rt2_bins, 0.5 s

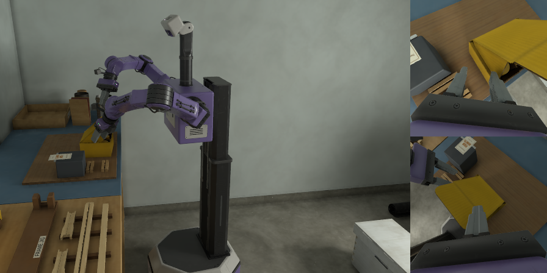R 444 -138 242, 36 42 -84, 76 -65 0, 0. L 478 39 126, 38 -44 -81, -75 -66 0, 48. Base. Camera 522 1765 741, -29 -89 -34, -95 30 2

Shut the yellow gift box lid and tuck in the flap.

0 121 150 128 126 132 137 255 125 119 123 128 128 128 120 128 128 128
